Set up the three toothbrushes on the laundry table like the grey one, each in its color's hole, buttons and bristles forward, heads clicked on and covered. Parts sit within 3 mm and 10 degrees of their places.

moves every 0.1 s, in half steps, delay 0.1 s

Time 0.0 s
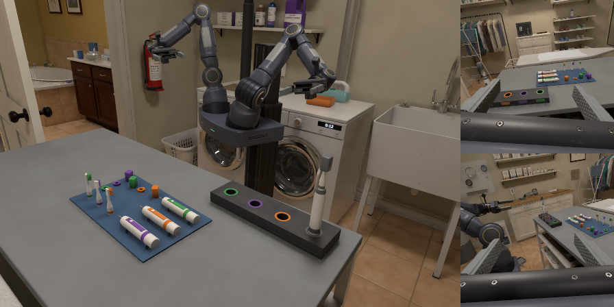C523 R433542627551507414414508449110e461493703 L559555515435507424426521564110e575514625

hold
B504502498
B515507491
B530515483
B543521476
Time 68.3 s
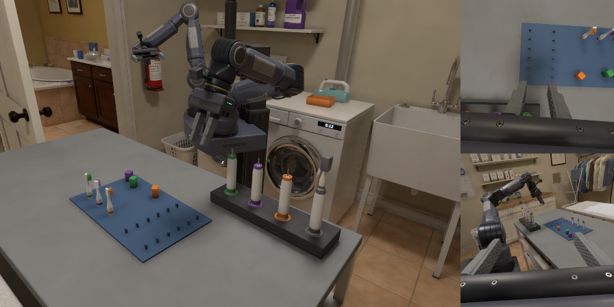C523 R411542611541507409409508460110e448493683 L478572431469591471429498571031e550542503

L368496526496512504500e437500456
L366498526496512504500
L364502528496512504500
L364508528496514504500
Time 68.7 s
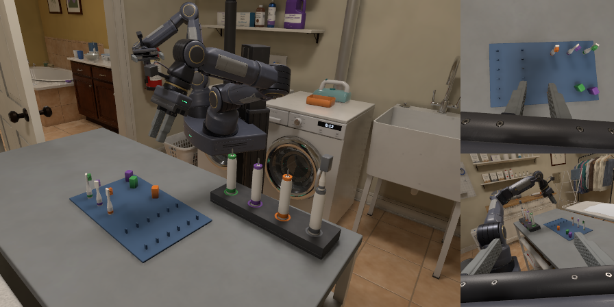C523 R411542611541507409409508460110e448493683 L450572436464589472436498577031e537542494

L368516526496514504500
L370528526495512507500
L376542525495512507500
L384556524494512505500e422540470
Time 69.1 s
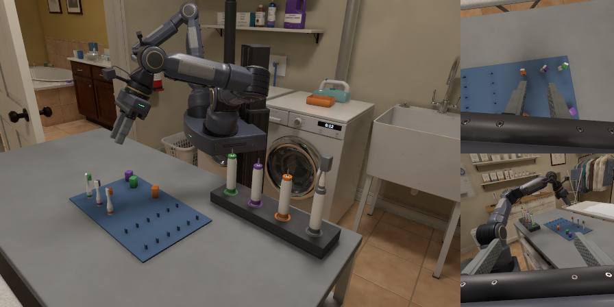C523 R410542611541507409409508460110e448493683 L423576441458587473443498582031e520543486

L396576521494512505500
L411596517495512507500
L437610513495512507500
L459618510494512505500
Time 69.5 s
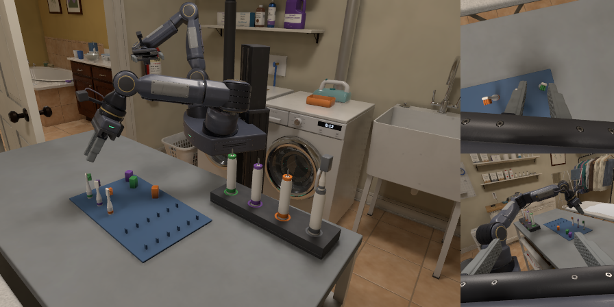C523 R410542611541507409409508460110e448493683 L402593445453585474450499587031e506552481

L481616506e491568489
L494604503e497564492
L500576502
L502550502
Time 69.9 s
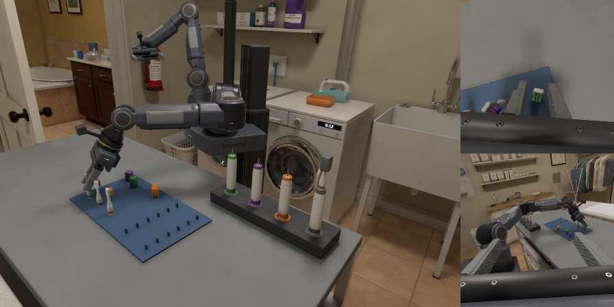C523 R411542611541507409409508460110e448493683 L398616445451584475454500589031e503565479

L502524502
hold
L502498502
hold
hold
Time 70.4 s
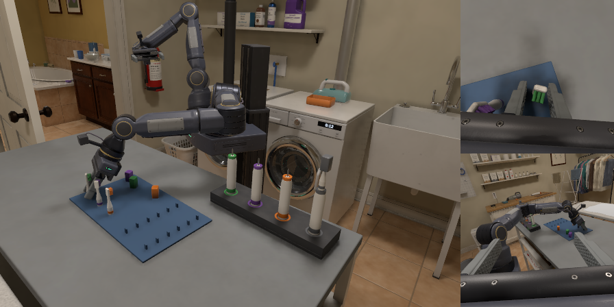C523 R411542611541507409409508460110e448493683 L398621445451584475454500589031e503569478

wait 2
L504496502
hold
L502498500
hold
L500498502
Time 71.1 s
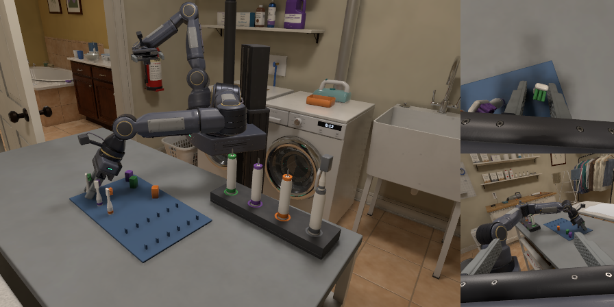C523 R411542611541507409409508460110e448493683 L399621445451584475454500589031e503569478

L500498504500500500469
hold
L502498502
hold
hold
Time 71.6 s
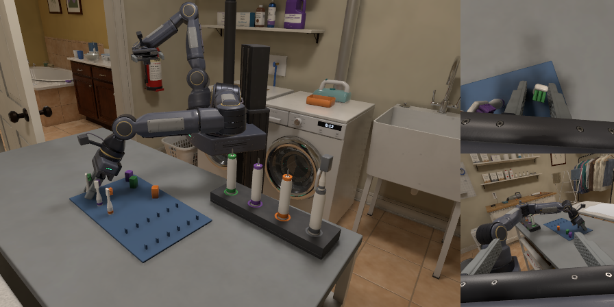C523 R411542611541507409409508460110e448493683 L398621445451584475454500589031e503569478

hold
hold
hold
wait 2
L502474502
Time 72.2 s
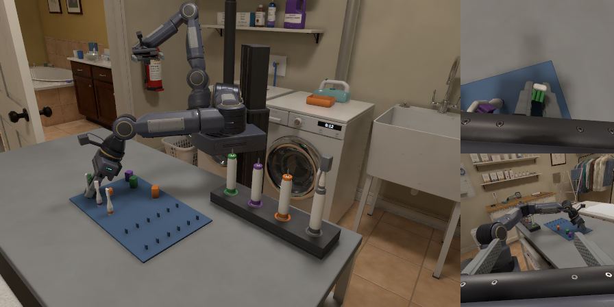C523 R411542611541507409409508460110e448493683 L399621445451584475454500589013e503569478

L504446502
L514416503500496500500
L530400503500492500500e523448508
L559394504500486500500
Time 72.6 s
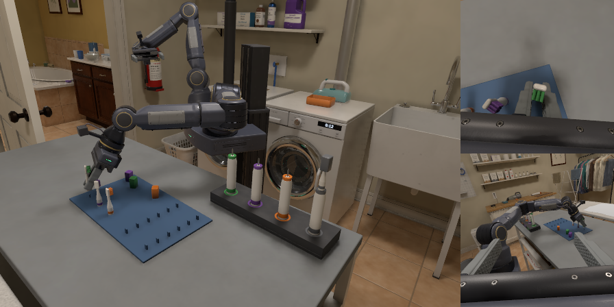C523 R411542611541507409409508460110e448493683 L399612445452584474453500588013e504563479

L583404505502484498500
L605416507502484498500
L613432508502484500500e592452537
L626446509500482500500e603460546
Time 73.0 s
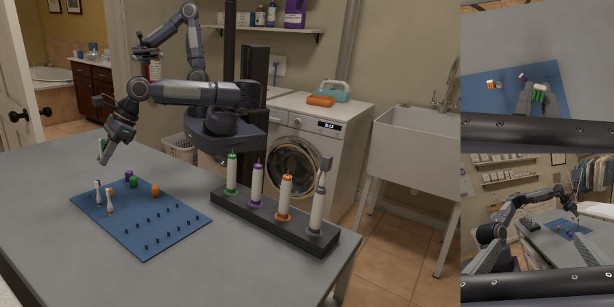C523 R411542611541507409409508460110e448493683 L414593446455584470444500583013e517550483

L628458509500484498500e600470552
L632468508500484498500e601476560
L636472508502484500500e601486566
L634476508500482500500e598496570
